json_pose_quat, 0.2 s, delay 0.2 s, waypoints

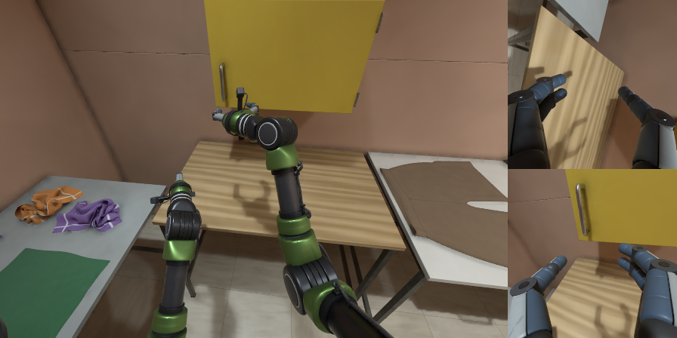R 743 152 1191, 94 31 -16, 31 -95 0, 75, tips 0 -47 146, 12 46 147, -12 45 147. L 631 340 921, 67 41 -62, 62 16 77, 76, tips 0 47 146, 12 -45 147, -12 -45 147. Base. Head 7 39. Camera 119 12 1475, 77 10 -63, 13 -99 0
{"right": {"position": [0.743, 0.152, 1.191], "rotation": [0.102, -0.753, -0.122, -0.638], "gripper": 0.075, "thumb": [0.000, -0.047, 0.146], "index": [0.012, 0.046, 0.147], "middle": [-0.012, 0.045, 0.147]}, "left": {"position": [0.631, 0.340, 0.921], "rotation": [0.178, 0.512, 0.740, 0.398], "gripper": 0.076, "thumb": [0.000, 0.047, 0.146], "index": [0.012, -0.045, 0.147], "middle": [-0.012, -0.045, 0.147]}, "base": [0.000, 0.000, 0.000], "head": [0.128, 0.680]}

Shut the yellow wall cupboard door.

{"right": {"position": [0.714, 0.113, 1.150], "rotation": [0.104, -0.769, -0.131, -0.617], "gripper": 0.087, "thumb": [0.000, -0.053, 0.146], "index": [0.012, 0.052, 0.147], "middle": [-0.012, 0.052, 0.147]}, "left": {"rotation": [0.178, 0.512, 0.740, 0.399], "index": [0.012, -0.046, 0.147], "middle": [-0.012, -0.046, 0.147]}, "head": [0.127, 0.677]}
